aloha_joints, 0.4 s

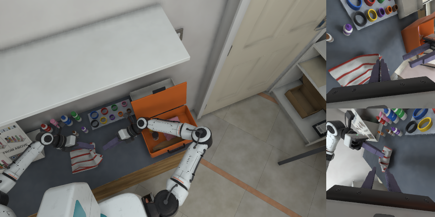R joints 81 57 -103 104 144 -39 -1, 433 -69 142, 0 86 -51, 17 -50 -85, 35. L joints 86 29 -101 77 125 -63 15, 484 27 96, -20 -55 -81, -29 -76 59, 4. Torso joints 356. Base. Camera 57 -235 1281, 37 -16 -91, -40 -92 -1
[1.502, 0.505, -1.769, 1.349, 2.183, -1.091, 0.264, 0.03, 1.422, 1.003, -1.789, 1.820, 2.508, -0.687, -0.010, 0.27, 0.356, 0.000, 0.000, 0.000]

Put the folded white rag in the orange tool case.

[1.496, 0.481, -1.759, 1.305, 2.194, -1.138, 0.206, 0.03, 1.201, 0.860, -1.597, 1.683, 2.497, -0.716, -0.140, 0.27, 0.357, 0.000, 0.000, 0.000]
